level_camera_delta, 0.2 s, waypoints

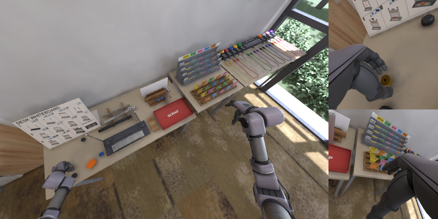R 400 599 277, 0 100 0, 0 0 100, 96, tips 15 -12 123, 26 105 124, 5 106 125, -16 106 122, -40 102 103. L -697 920 -11, 0 100 0, 86 0 -51, 40, tips 15 -19 124, 23 -74 125, 5 -74 125, -11 -40 66, -27 -38 59. Base. Head 0 63. Camera 950, 0 89 45, 100 0 0

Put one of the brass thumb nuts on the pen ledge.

R500500500500500500500t500500500 L500504500500500500499t500500500i500500500m500500499r500500500l500500500
